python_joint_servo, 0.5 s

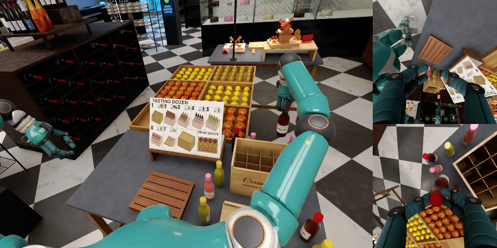R joints 101 77 -79 46 85 -93 -131, 541 -603 388, 15 -26 -95, -50 81 -30, 18, tips 0 -16 144, 12 18 146, -12 20 147. L joints 114 91 -90 87 -42 89 23, 436 316 427, 1 -49 -87, 100 1 1, 26, tips 0 22 146, 12 -21 147, -12 -21 147. Torso joints 485. Base. Camera -132 -125 902, 79 -2 -61, -11 -99 -11
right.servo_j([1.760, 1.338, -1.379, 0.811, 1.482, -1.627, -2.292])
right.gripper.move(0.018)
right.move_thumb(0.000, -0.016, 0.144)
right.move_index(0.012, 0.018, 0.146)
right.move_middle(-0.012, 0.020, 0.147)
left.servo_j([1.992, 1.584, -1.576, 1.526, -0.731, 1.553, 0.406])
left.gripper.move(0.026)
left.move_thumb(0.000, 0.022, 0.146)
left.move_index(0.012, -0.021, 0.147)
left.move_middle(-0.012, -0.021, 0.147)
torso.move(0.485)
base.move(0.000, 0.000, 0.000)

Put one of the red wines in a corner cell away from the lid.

right.servo_j([1.811, 1.540, -1.356, 1.172, 1.562, -1.812, -1.962])
right.gripper.move(0.003)
right.move_thumb(0.000, 0.007, 0.133)
right.move_index(0.012, -0.003, 0.137)
right.move_middle(-0.012, -0.004, 0.137)
